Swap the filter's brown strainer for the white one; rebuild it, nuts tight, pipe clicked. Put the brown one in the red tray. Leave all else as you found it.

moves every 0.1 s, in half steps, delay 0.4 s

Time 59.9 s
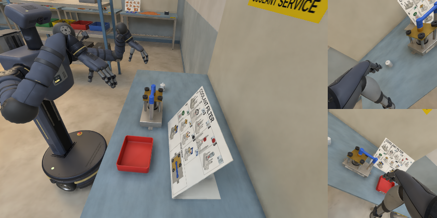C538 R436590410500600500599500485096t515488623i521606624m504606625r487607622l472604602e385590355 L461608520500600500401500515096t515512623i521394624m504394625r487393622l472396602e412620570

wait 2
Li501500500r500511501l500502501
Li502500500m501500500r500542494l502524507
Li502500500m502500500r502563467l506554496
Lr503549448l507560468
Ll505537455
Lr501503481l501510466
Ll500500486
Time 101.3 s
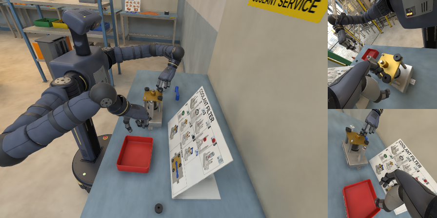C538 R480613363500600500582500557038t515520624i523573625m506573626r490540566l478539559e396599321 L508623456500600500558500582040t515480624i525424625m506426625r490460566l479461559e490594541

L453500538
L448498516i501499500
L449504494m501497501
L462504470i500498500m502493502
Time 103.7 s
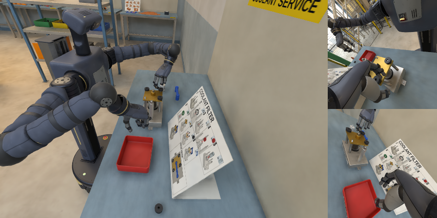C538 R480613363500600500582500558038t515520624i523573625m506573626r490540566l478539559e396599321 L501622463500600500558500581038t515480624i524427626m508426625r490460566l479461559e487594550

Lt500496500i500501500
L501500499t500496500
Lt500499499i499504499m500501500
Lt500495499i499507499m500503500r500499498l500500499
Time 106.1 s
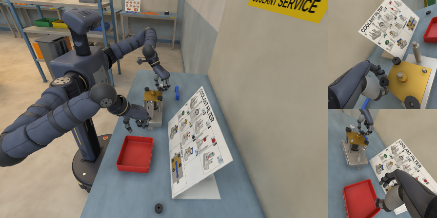C538 R480613363500600500582500557038t515520624i523573625m506573626r490540566l478539559e396599321 L503622456500600500415500552022t514472624i524435626m506433623r490458556l478458551e480570551

L499498501
hold
hold
R500500500
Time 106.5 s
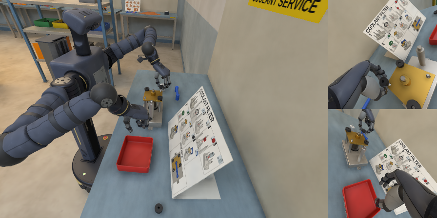C538 R480613363499600500582500557038t515520624i523573625m506573626r490540566l478539559e396599321 L504619456500600500413500549022t514471624i524435626m506433623r490457556l478458551e479568550

hold
L499500501
hold
hold
hold
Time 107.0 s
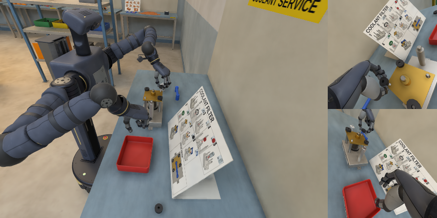C538 R480613363499600500582500557038t515520624i523573625m506573626r490540566l478539559e396599321 L504618456500600500413500549022t515471624i525435626m506433623r490457556l478458551e479568550

R508498525 L508492506500498500500t504483495i497514495
R517496554 L521486516500494500500m500503499
R525496582e559492506 L544500533499490501500
R531494599e574486508 L561520547500488500500i498514496
R533494606 L572538555500486500500
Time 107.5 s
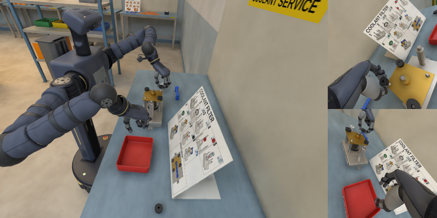C538 R480613363499600500582500557038t515520624i523573625m506573626r490540566l478539559e396599321 L504618456500600500413500549022t515471624i525435626m506433623r490457556l478458551e479568550

R534494607 L576546557500484500500
R533494606 L576550557500482500500e497530523
R533494606 L575552555499482499500e499528518
R533494606 L575552555499482499500e500530517
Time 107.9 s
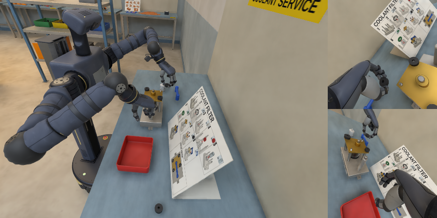C538 R486612382499600500582500558038t515520624i523573625m506573626r490540566l478539559e408597322 L514620464500600500409500542022t515471624i524434626m506433623r490457556l478458551e478570554

R533496606 L575552555501484499500
R531502605 L575554555501484499500
R531508599 L574554554500482500500
R525522585500500497500 L569556552499482499500
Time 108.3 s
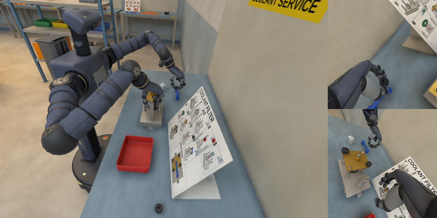C538 R494611405499600500582501557038t515520624i523573625m506573626r490540566l478539559e430594329 L531631476500600500405500530022t515471624i524434626m506433623r490457556l478458551e478577559

R518534566e542502540 L564558547500484497500
R511546540e523514520 L547556533501488499500
R506550517e508520506 L527548518501490499500
R500542503 L510538507
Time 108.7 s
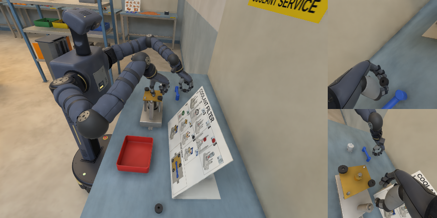C538 R501612427499600500582501558038t515520624i523573625m506573626r490540566l478539559e449590342 L547643488499600500402499518022t515471624i524434626m506433623r490457556l478458551e479584561

R497526500t500504500i500496500m500495500 L503526500t503487497i498511497e503508497
R499512501t500505500i500495500 L500512500t501496499i499504499m500501500e501500499
R500504500i500495500m500495500 Lt500501500i500499500m500499500e500500500
R500502497500498500500t500504500i500495500m500495500 L500500500500498500500t500502500i500498500m500497500
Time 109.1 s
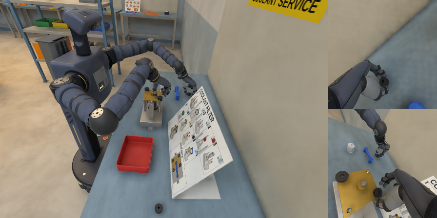C538 R503622435500600500582500558038t515520624i523573625m506573626r490540566l478539559e456592348 L556655495500600500400500509022t515471624i524434626m506433623r490457556l478458551e481590559

R501500499500492500500t500504500i500495500m500495500 Lt500503500i500497500m500496500
R500500500500460500500t500504500i500495500m500494500 Lt500504500i500496500m500495500
R500500500500424500500t500499500i500501500m500494500 Lt500505500i500493499m500496501r500502504l500501504
R500500500501406501500t500505499i500497499m500498499 Lt500504500i499495499m500498501r500501503l500501503
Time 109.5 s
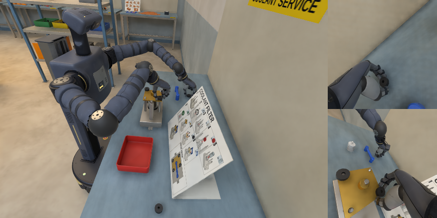C538 R503624435500600500582500558028t515524624i523568625m506568626r490540566l478539559e455594347 L556657495500600500400500509025t515473624i524433626m506432623r490457556l478458551e482592559

R500500500501400501500t500513497i499493498m500495497r500500498l501500498 L499500499t500503500i499498499m500500501r500502506l501502505
R499500499500396500500t501519495i499489497m500493496r500500497 Lm500500501r500501504l500500503
R497500500499392499500t500519495m500492496l501500497 Lr500500504l500500503
R499500501501414499500t500517495i498489497r500500497 Lr500500502l500500502
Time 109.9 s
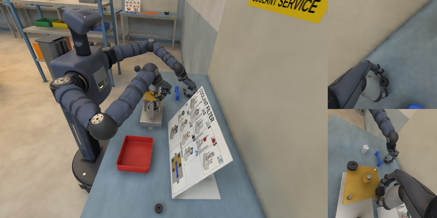C538 R503624435500600500554500584025t516525625i524566626m506563626r490540566l478539559e455597346 L556657495500600500400500508035t515477624i524427626m506427624r490458558l478459553e482592559

R500500500503458500500m500491496r500500497l500500498 Lr500500502
R499498499500488500500i498490497m500492497l500500498 Lr500500502l501500501
Rr500500497l500501498 Lr500500502l501500501
Lr500501501
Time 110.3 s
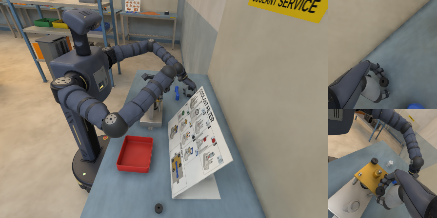C538 R503624435500600500475500597022t515527624i524565625m506563625r491540562l479539556e464604357 L556657495500600500400500508038t515479624i523427625m506427625r490459563l478460557e482592559

Rt501509498i499495499m500496499r500500499l500500499 L500486500r500501501l500501501
Rt501500500i499500500m500499500r500500502l500499501 L500464500500502500500
R490498490t500498500i500501500m500501500r500500502 L493448504500512500500
R475498475499502499500t500497500i500502500m500503500e480498472 L480446511500524500500
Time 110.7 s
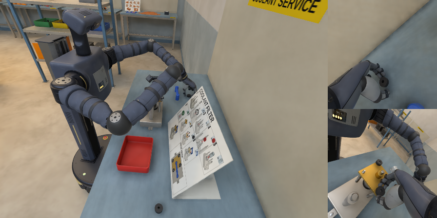C538 R503624435500600500470499595022t515528624i524565626m506564625r491540559l479540554e465604359 L556657495500600500400500508038t515479624i523427625m506427625r490459565l479460558e482592559

R470498459t500496500i500503500m500502499e472498460 L469450520500532500500
R480498446t500494500i500507500m500502498r500500501l500500501e472500463 L459458524500536500500
R504500448t500496500m500499497r500500502l500500503e479500473 L453466527500538500500
R530502459m500496497 L456468530499538501500
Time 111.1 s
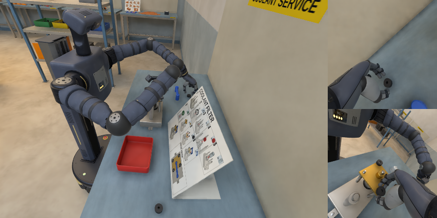C538 R502624434500600500470500595026t515526624i524566626m506568627r491540561l479539555e464604358 L555649495500600500401500514038t515479624i523427625m506427625r490460566l478461559e481589560

R549502479m499494498r500500502l500500503 L456474533499536501500
R562498503500502500500r499500502 L459468533499536501500
R557502525 L456472533500536503500e460502534
R537504540r500500502 L453470533500536500500e460500531
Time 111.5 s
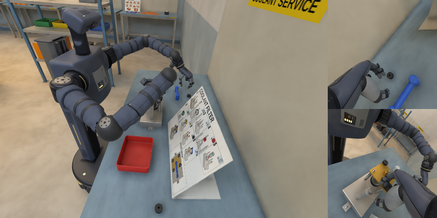C538 R500624423500600500470500595039t515521624i524573626m508576625r491540563l479539557e459604351 L545640502500600500410500544038t515479624i523427625m506427625r490460566l478461559e470588573

R511502545m500501501 L452468531500536500500
R486500545i500505500 L452468531500536500500
R465500538i501508501m500501501 L452468531501538501500
R451500524i502510501 L451468533500538503500
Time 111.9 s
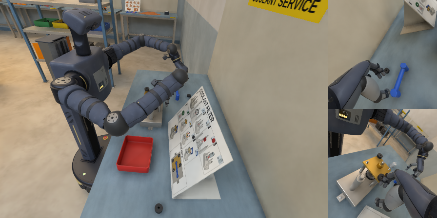C538 R510623426500600500471500596035t515520624i524570625m506572624r490540564l478539559e463603356 L537634508500600500423500564038t515479624i523427625m506427625r490460566l478461559e463589579

R443500500i502507501 L451466533499536501500
R450500479i501501500 L451466530500536500500
R467500465i500498500 L453468530501536501500
R486500455i500497500e473498465 L456470530501536501500
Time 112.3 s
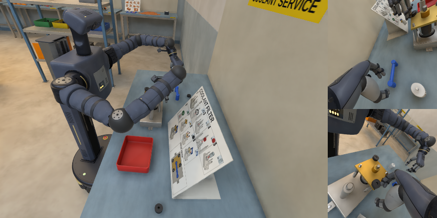C538 R508623434500600500471500596038t515520624i522573625m506573625r490540566l478539559e466602360 L527627515500600500443500582038t515479624i523427625m506427625r490460566l478461559e455590585

R506500452 L455470531501536501500
R528500458m500493498 L455470531501536501500
R549502476m499491498 L462472527501532501500
R565502500m498490498 L473482521500526503500
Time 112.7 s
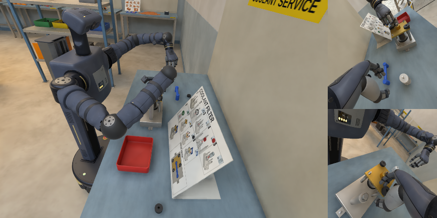C538 R498623428500600500471500596042t515520624i524575626m506579627r490540566l478539559e460604352 L515619522501600500471501596038t515479624i523427625m506427625r490460566l478461559e447592589

R562504525m498496499 L487492516500516503500
R542504542m498500500 L496498510
R513500547m499503501
R484500547i500505500m500504501
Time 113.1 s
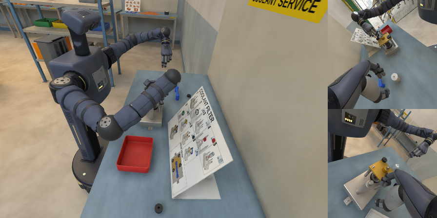C538 R504623422500600501470500595037t515520624i524574626m508571624r490540566l478539559e460604352 L506613527501600500492500600038t515479624i523427625m506427625r490460566l478461559e445592590

R465500538i501508501e500500500
R449500525i502510501e490502484
R442500501i502508501e480502469
R450498479i501502500 Le497494500
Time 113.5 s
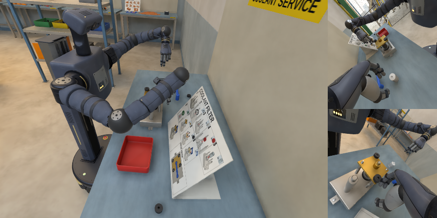C538 R511623430500600500471500596033t515520624i523566625m506571625r490540566l478539559e466603360 L505613529500600500497500600038t515479624i523427625m506427625r490460566l478461559e444592591

R469498463i500498500
R486500455i500497500m500499500
R506502455
R528502460m500493499
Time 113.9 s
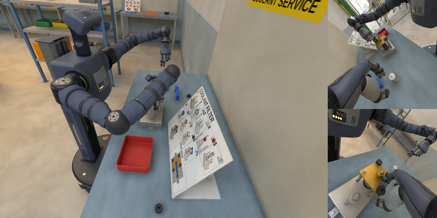C538 R501623433500600500471501596040t515520624i524577626m506573625r490540566l478539559e464603357 L505613529500600500497500600038t515479624i523427625m506427625r490460566l478461559e445593591

R549502476i500499500m499492499
R565502500m497491499
R562504525m498497500
R541504541m498500500
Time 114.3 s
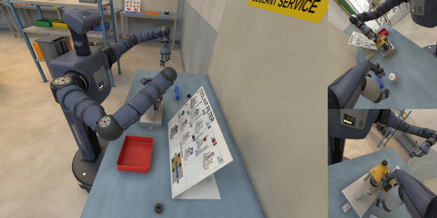C538 R499623425500600500470500595041t515520624i524574626m508579626r490540566l478539559e459603351 L505613529500600500497500600038t515479624i523427625m506427625r490460566l478461559e444591591

R513500547i500503500m500502500
R487500547i500505500m500503500
R465500538i501508501
R449502525i502511502m500502500
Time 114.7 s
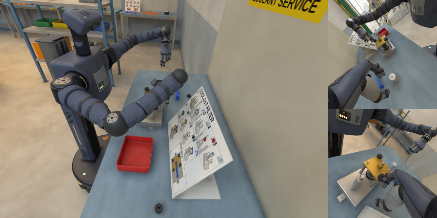C538 R510623425500600500471500596034t515520624i524569625m506570625r490540566l478539559e463602356 L505613529500600500497500600038t515479624i523427625m506427625r490460566l478461559e444591591

R442500501i503509501
R452498477i501502500
R469500463i500497500e472498460
R486502455e472496463
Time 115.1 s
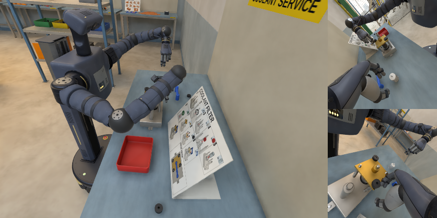C538 R508623434500600500471500596037t515520624i522573625m506572625r490540566l478539559e466602360 L506613529500600500497500600038t515479624i523427625m506427625r490460566l478461559e444591591

R506500455m500495500e483504480
R528500460m500493499e497502497 Le500498500
R549502476m499491499e513498516
R565502500m498491498e527492533
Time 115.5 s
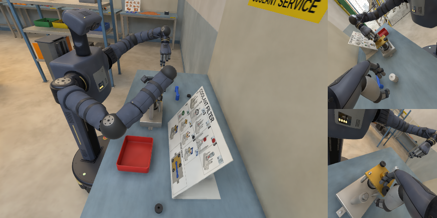C538 R498623428500600500471500596042t515520624i524575626m506579626r490540566l478539559e460603352 L505613529500600500497500600038t515479624i523427625m506427625r490460566l478461559e444592591

R564504527m497496499
R542504542
R514500548m499502501
R487500547m500504501
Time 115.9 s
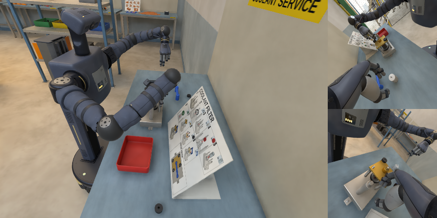C538 R504622422500600501470499595037t515520624i524574626m508571625r490540566l478539559e460604352 L504612529501600500497500600038t515479624i523427625m506427625r490460566l478461559e444591591

R466502540i501508501
R448504530i502511501
R449504514i503510501
R475500503i501502500
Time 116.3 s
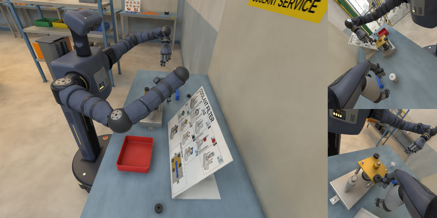C538 R511623430500600500471500596033t515520624i522566624m506570625r490540566l478539559e466602360 L505613529500600500497500600038t515479624i523427625m506427625r490460566l478461559e444592591

R496500499i500498500
Ri499496500
hold
hold
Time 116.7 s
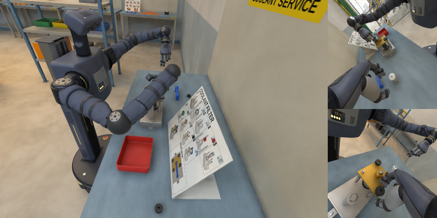C538 R503623435500600500471500596040t515520624i524577626m506573625r490540566l478539559e465603359 L505613529500600500497500600038t515479624i523427625m506427625r490460566l478461559e444592591

hold
hold
hold
hold
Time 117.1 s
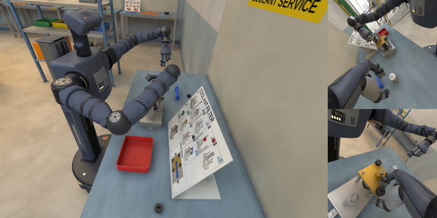C538 R503623435500600500471500596038t515520624i523573626m506573625r490540566l478539559e465604358 L505613529500600500497500600038t515479624i523427625m506427625r490460566l478461559e444592591

R499498501
hold
hold
hold
R484498484
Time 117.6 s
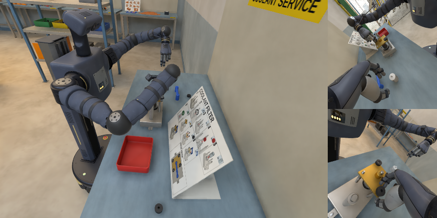C538 R503623435500600500471500596038t515520624i523573626m506573625r490540566l478539559e465604358 L505613529500600500497500600038t515479624i523427625m506427625r490460566l478461559e444592591

R470496465e473496462
R476496453
R493498451
R517502458m500495499
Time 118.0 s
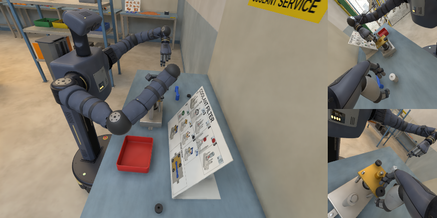C538 R502623435500600500471500596038t515520624i523573626m506573625r490540566l478539559e465603359 L505613529500600500497500600038t515479624i523427625m506427625r490460566l478461559e444592591

R540502469m500493499
R557502489m499492499
R564502513m498496499
R548504534
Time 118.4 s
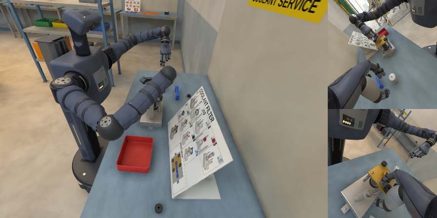C538 R498622426500600500470500596041t515520624i523573626m507578626r490540566l478539559e460603351 L505613529500600500497500600038t515479624i523427625m506427625r490460566l478461559e444592591

R528502545m499502500
R500500548m500503501
R476500544i501507501e504496507
R458500528
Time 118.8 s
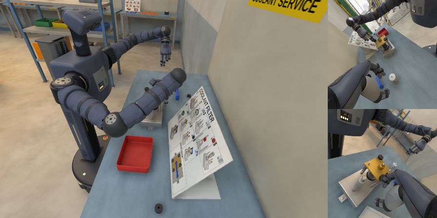C538 R509622424500600500471500596035t515520624i523571625m507570625r490540566l478539559e463603355 L505613529500600500497500600038t515479624i523427625m506427625r490460566l478461559e444592591

R449500509i502503500
R452500489i501500500
R462500473i500498500
R477500460
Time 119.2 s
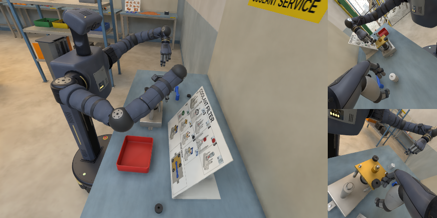C538 R508622434500600500471500596039t515520624i523575626m506573625r490540566l478539559e466602361 L505613529500600500497500600038t515479624i523427625m506427625r490460566l478461559e444591591

R493500453
R517500458
R540502469m499496499
R557502491e518486521
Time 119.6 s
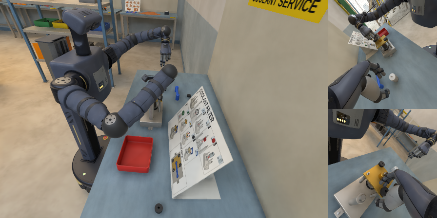C538 R499622431501600500471500596040t515520624i524574626m507575626r490540566l478539559e462603355 L505613529500600500497500600038t515479624i523427625m506427625r490460566l478461559e444591591

R565504514e530484538
R550504535
R527500544m499502500
R497500545m500502500
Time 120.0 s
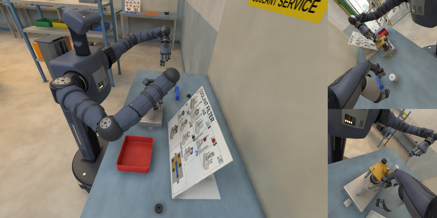C538 R504622423500600501471499596037t515520624i524573626m507570624r490540566l478539559e461603353 L505613529501600500497500600038t515479624i523427625m506427625r490460566l478461559e444592591

R475500542i501506500
R456504533i501506500
R449504517500506500500i502504500
R467502504500538500500i501501500
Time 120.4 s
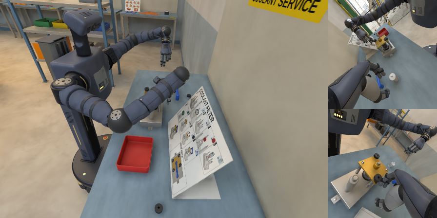C538 R512622429500600500471500596035t515520624i523569625m506572625r490540566l478539559e465602360 L505613529500600500497500600038t515479624i523427625m506427625r490460566l478461559e444592591

R490500501500572500500i500499500e463488446
R500500500500594500500i499498500
R500500500501602499500t500503500i499497500m500498500
R499500501501602499500t500505500i500495500m500496500
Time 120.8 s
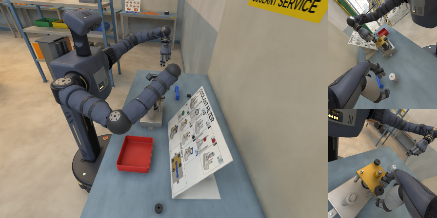C538 R503623435500600500476500597039t515520624i524576625m506573625r490540566l478539559e465603359 L505613529500600500497500600038t515479624i523427625m506427625r490460566l478461559e444592591

R499498501503598500500
R501498501503572500500t500504500i500495500m500496500
R501498501500532500500t500504500i500495500m500496500 L500500500
R500500500500508500500t500504500i500495500m500496500
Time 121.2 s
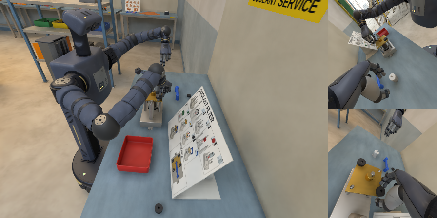C538 R503623435500600499545501589036t515522624i523573625m506572625r490540566l478539559e457599348 L505613529500600500497500600038t515479624i523427625m506427625r490460566l478461559e444592591

Rt500499500i500495500m500496500
R500500500500474500500i500498500m500501500
R500500500499436501500t500508498i499498499m500498499
R500500500499410501500t501516496i499496498m500496498r500500498l501501498
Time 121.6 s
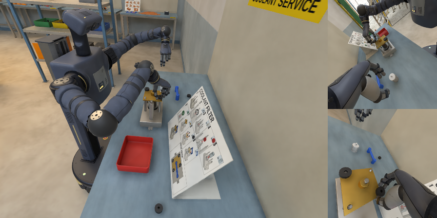C538 R503623435500600500577500563026t515526625i524567625m506567625r490540566l478539559e455594347 L505613529500600500497500600038t515479624i523427625m506427625r490460566l478461559e444592591

R500500500501402501500t502519495i499492497m500492497r500500497
R500500500501398501500t502516496l501501497e533524535
R500500500500394500500i499491498r500500497
R501498501501402499500r500500497l500500498
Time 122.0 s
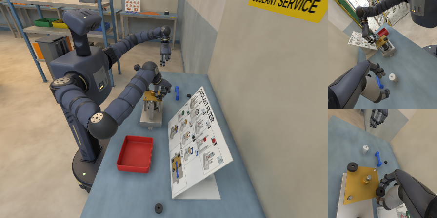C538 R503623435500600499554501584024t515527624i524565625m506566625r490540566l478539559e455596347 L505613529500600500497500600038t515479624i523427625m506427625r490460566l478461559e444592591

R501490501500440500500r500500497l500500498
R500482500r500500497l500500498
R499480499499498499500
R497482500r499501498l500501498
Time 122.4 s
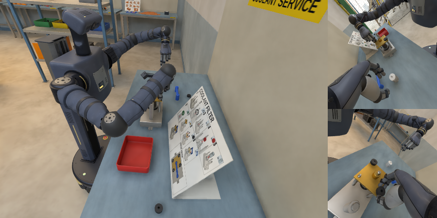C538 R503623435500600500481500598022t515528624i524564625m506566625r491540562l479540556e462601354 L505613529500600500497500600038t515479624i523427625m506427625r490460566l478461559e444591591

R500490500500500500500
hold
R500500500r500501499l500501498
hold
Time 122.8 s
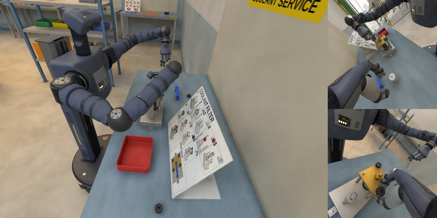C538 R502619435500600500464500593022t515528624i524564625m506565624r491540559l479540553e466601360 L505613529500600500497500600038t515479624i523427625m506427625r490460566l478461559e444591591

hold
R499496499r500501499 L499500496500502500500
R492480492500506500500t501517495 L493500476500506500500
R480464480500514500500e482478473 L486500455500510500500
R460460460500522500500e465476451 L477498429500514500500
